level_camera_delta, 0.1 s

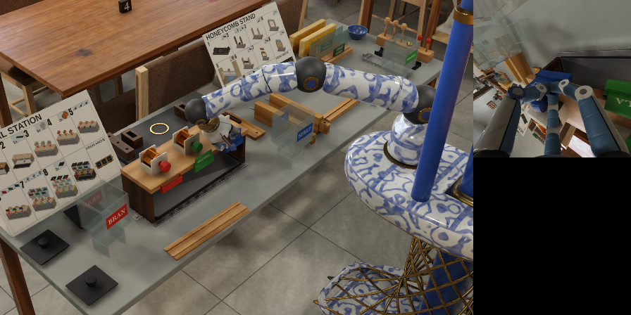R -13 1173 1584, 33 77 54, -93 37 5, 0, tips 0 -8 144, 7 0 143, -6 6 146. Base. Camera 1342, 1 62 79, 100 -1 0

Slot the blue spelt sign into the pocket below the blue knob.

R499505504491499498520t500519488i476490482m526482477 B500500500
